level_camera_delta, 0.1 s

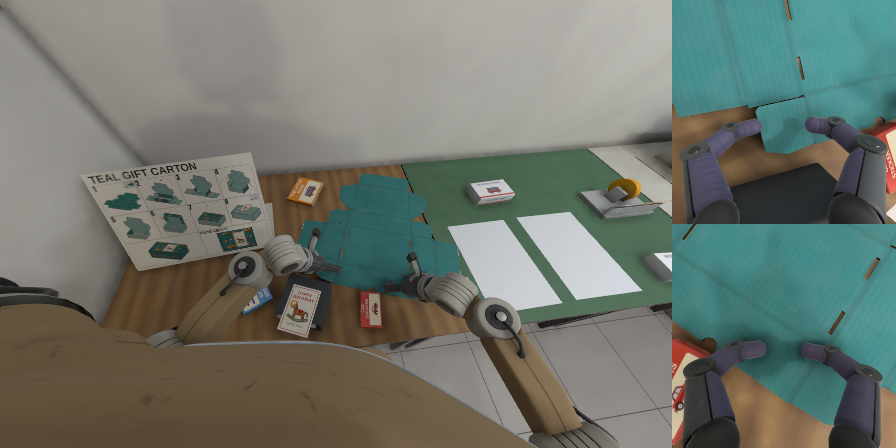R 188 655 252, -22 86 46, 94 5 35, 37, tips 0 -27 130, 0 26 129. L -33 637 292, 33 89 31, 90 -20 -38, 46, tips 0 31 130, 0 -32 131. Base. Head 14 55. Camera 659, 0 82 57, 100 0 0

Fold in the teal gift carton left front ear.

R500511498498500502516t500500501i500515509 L512490497500501500486i500512497 B500500500
